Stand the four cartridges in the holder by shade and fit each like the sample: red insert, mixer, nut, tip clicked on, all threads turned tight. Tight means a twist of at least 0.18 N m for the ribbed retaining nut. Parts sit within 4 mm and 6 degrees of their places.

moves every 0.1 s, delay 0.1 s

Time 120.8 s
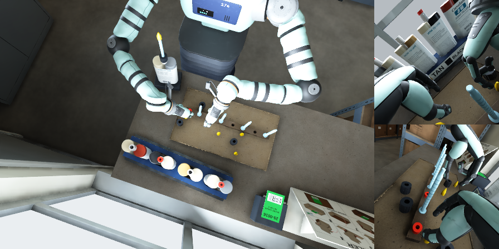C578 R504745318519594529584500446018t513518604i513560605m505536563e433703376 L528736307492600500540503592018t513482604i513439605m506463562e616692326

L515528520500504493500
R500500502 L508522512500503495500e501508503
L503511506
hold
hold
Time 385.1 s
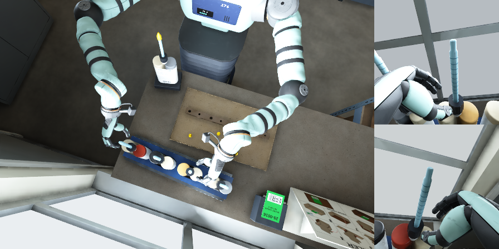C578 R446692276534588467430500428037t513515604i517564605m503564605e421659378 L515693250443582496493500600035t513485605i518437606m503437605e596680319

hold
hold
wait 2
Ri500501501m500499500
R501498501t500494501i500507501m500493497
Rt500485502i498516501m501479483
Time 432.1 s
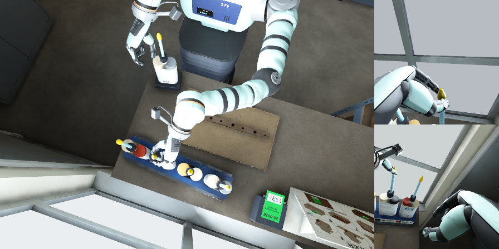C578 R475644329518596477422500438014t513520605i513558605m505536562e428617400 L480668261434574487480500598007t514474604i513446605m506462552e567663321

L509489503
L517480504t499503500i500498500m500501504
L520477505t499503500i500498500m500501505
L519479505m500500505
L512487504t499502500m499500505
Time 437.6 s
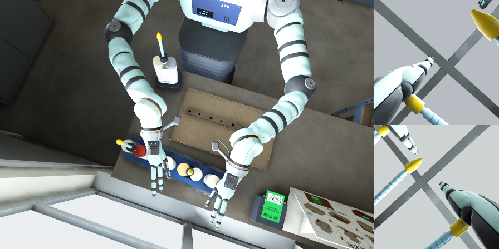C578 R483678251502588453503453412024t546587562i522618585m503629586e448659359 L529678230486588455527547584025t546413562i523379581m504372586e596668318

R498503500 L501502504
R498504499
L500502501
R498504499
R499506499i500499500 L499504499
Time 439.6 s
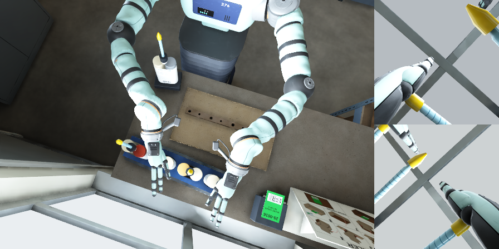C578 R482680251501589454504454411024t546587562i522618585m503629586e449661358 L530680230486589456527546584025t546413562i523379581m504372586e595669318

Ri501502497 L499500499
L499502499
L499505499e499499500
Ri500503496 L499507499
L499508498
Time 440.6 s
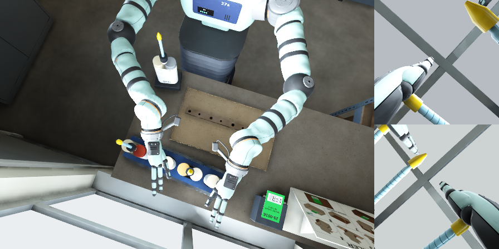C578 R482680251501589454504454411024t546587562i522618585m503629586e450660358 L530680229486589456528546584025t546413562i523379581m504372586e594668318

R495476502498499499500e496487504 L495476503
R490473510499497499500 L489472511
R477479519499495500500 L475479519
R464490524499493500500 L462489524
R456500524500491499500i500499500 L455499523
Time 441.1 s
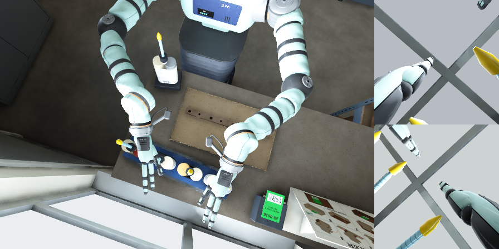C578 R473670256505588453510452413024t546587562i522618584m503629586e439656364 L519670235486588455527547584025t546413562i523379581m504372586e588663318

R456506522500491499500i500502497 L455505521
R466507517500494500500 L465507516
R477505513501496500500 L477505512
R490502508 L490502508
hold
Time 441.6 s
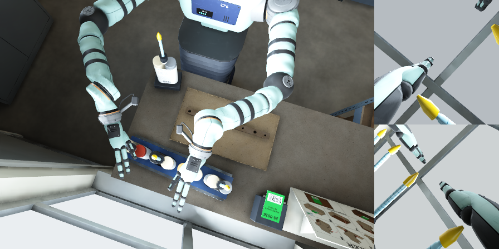C578 R456673264510588454518453414024t546587562i522618585m503629586e427660372 L502673241486588455527547584025t546413562i523379581m504372586e578664318

hold
hold
hold
hold
R500505501 L498505500e495500501
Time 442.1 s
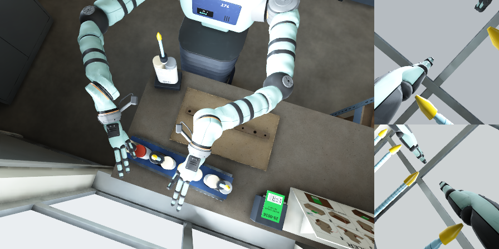C578 R456673264510588454519453414024t546587562i522618585m503629586e426660373 L502673242486588455527547584025t546413562i523379581m504372586e577665318

R499510501 L497512498e493503501
R500511501 L498512498
R501508501 L500509500
R501505501 L501505502
R501503501 L503503503
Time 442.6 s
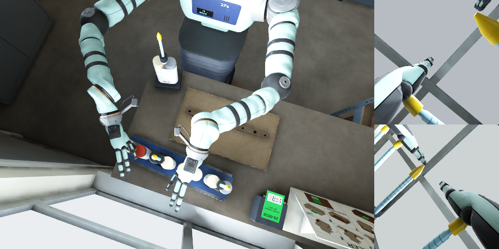C578 R456678263510588454519453414024t546587562i522618585m503629586e425663373 L501678241486588455527547584025t546413562i523379581m504372586e576666319

R502503501i500499500 L504502504
R501504500i501502497 L503503504
R500506499 L502503502
R500508498 L501504499
R500511497i500503496 L501506498
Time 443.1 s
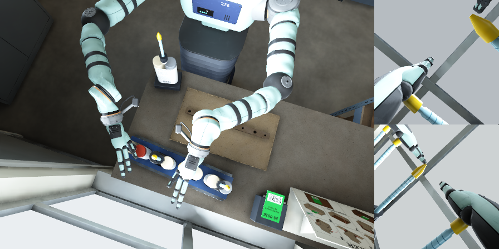C578 R456679264510588454519453414024t546587562i522618585m503629586e426663373 L502678242486588455528547584025t546413562i523379581m504372586e578667318

R500512497 L500508498
R500511497 L499510497
L499512496
hold
hold
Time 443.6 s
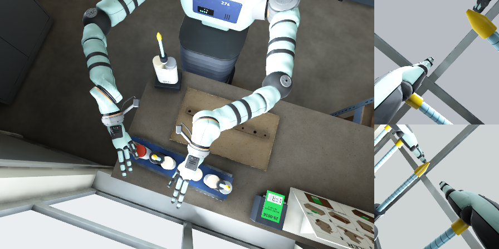C578 R456680264510589455519454413024t546587562i522618585m503629586e427664372 L502680242486589456528546584025t546413562i523379581m504372586e577668319

hold
R499498497 L500498497
R499487497 L500487498
R501472501 L500472501
R503460509i500499500e500480503 L503460508
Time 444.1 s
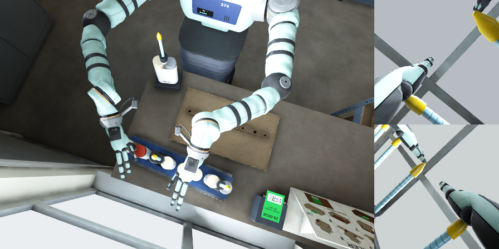C578 R456675262510589455519454413024t546587562i522618584m503629586e427661372 L501675241486589456528546584025t546413562i523379581m504372586e576665319

R507457519i500502497e497477508 L507457519
R509461524 L509462525
R508471521 L508471521e508486501
R505482515 L505482514
R502492507 L503491507
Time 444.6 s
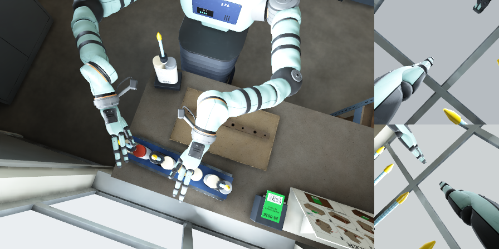C578 R459658272510588454519453414024t546587562i522618585m503629586e424651378 L505658251486588455527547584025t546413562i523379581m504372586e581657319

hold
R501499501
hold
hold
hold
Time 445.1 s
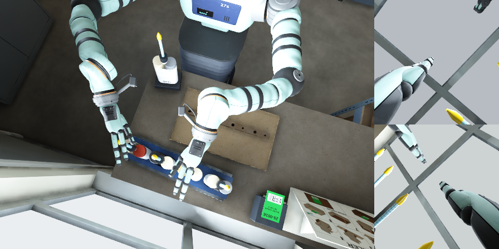C578 R459657272510588454519453414024t546587562i522618585m503629586e423651378 L505657251486588455527547584025t546413562i523379581m504372586e581657319

R502499501
R502499501
hold
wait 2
Ri500499500
Ri501502497
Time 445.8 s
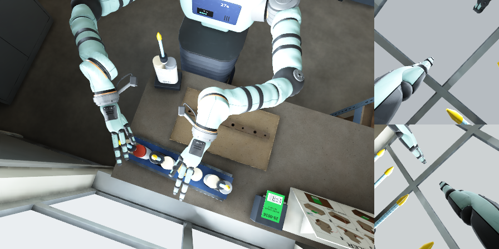C578 R459657272510588454519453414024t546587562i522618585m503629586e423651378 L505657251486588455527547584025t546413562i523379581m504372586e581657319

hold
hold
Ri500503496
hold
hold
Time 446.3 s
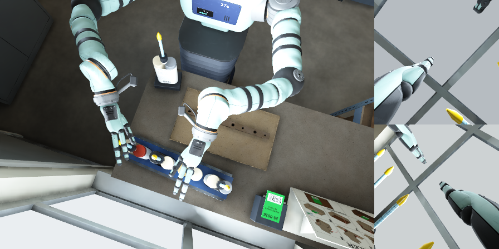C578 R459657272510588454519453414024t546587562i522618585m503629586e423651378 L505657251486588455527547584025t546413562i523379581m504372586e581657319

hold
hold
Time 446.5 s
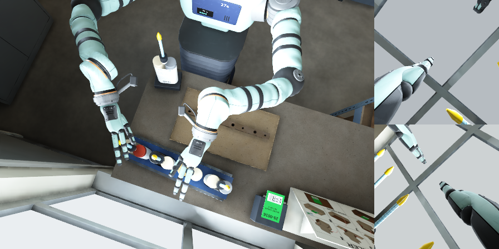C578 R459657272510588454519453414024t546587562i522618585m503629586e423651378 L505657251486588455527547584025t546413562i523379581m504372586e581657319

hold
hold
hold
hold
hold
Ri500499500
Ri500502497
done
